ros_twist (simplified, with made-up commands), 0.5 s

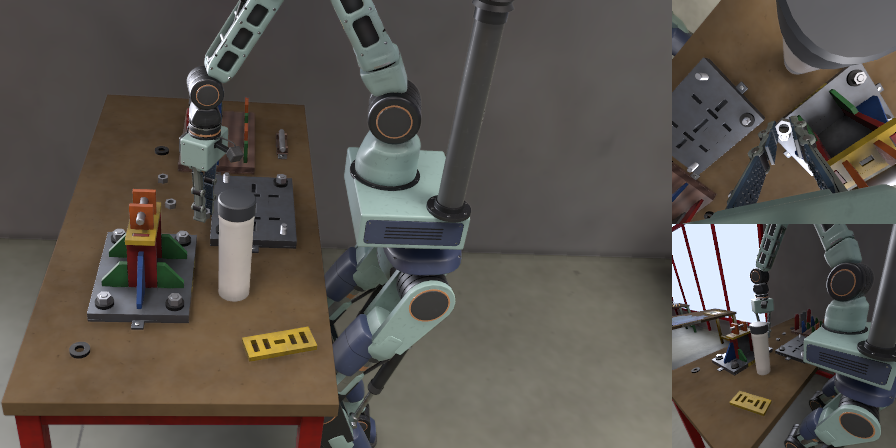R 408 7 889, 0 0 -100, 43 90 0, 23. Base. Camera 347 1422 1839, -13 -82 -56, -99 9 10

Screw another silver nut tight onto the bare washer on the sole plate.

twist: {linear: {x: -0.070, y: -0.157, z: -0.103}, angular: {x: -0.01, y: -0.02, z: -0.14}}
gripper: {position: 0.014}
cmd_vel: {linear: {x: 0.000, y: 0.000}, angular: {z: 0.000}}
